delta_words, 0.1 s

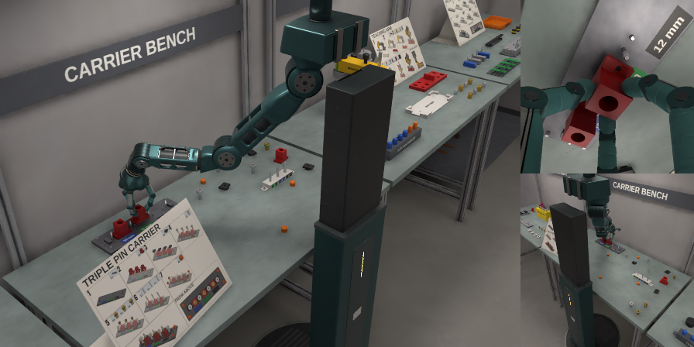R -430 1102 1590, 0 100 -2, 77 -1 -64, 32, tips 0 -23 152, 22 13 152, -21 12 152. Base. Camera 1174, -1 52 85, 100 1 0

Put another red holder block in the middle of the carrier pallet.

R down 7 tipaway 0 close 15t500511495i481494491m519493491 B500500500
